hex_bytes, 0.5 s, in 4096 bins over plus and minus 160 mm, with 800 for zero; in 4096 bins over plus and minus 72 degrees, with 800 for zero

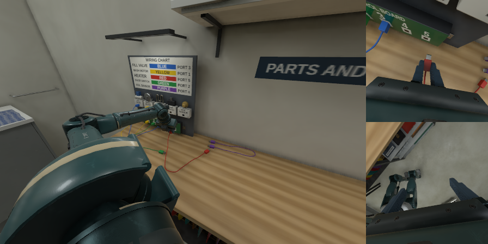R 405 198 -276, 0 100 0, 54 0 -84, 110. L -75 417 644, 17 86 47, 94 0 -35, 17. Base. Head 57 29. Camera 501, 0 48 88, 100 0 0

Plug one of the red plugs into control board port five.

80080080080080080000089C6F19EF7A480289EFFF800800800800800
